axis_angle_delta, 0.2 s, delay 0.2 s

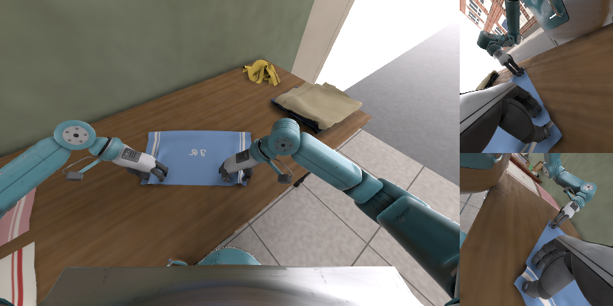R 392 -21 815, 0 1 -100, 2 100 1, 36, tips 15 20 124, 21 72 126, 4 69 125. L 395 251 816, 0 -1 -100, 1 100 -1, 31, tips 15 -23 125, 21 -71 126, 4 -67 126. Base. Head 0 55. Camera 169 0 1279, 57 0 -82, 0 -100 0

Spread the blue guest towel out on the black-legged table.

right position: -0.1 0.3 -0.4; rotation: -0.83 0.54 0.17 0.3; gripper: 2.3; thumb: 0.0 0.7 0.0; index: 0.0 -0.9 -0.1; middle: 0.0 -0.6 0.0
left position: 0.0 -0.3 -0.3; rotation: 0.76 0.63 -0.18 0.3; gripper: 1.7; thumb: 0.0 -0.9 -0.1; index: 0.0 0.4 -0.1; middle: 0.0 0.9 0.0
base: 0.0 0.0 0.0
